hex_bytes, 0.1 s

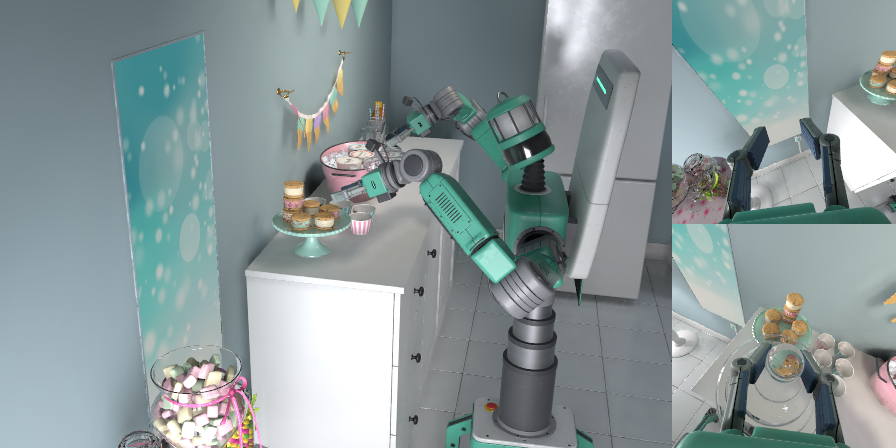R 165 646 2347, -82 57 -2, -3 0 100, 33. L 13 600 1723, -80 44 41, 46 0 89, 41. Base. Camera 1016, 0 36 93, 100 0 0

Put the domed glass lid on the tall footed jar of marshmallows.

800800800800800800FFF800800800800800800A6581A9AB7F8
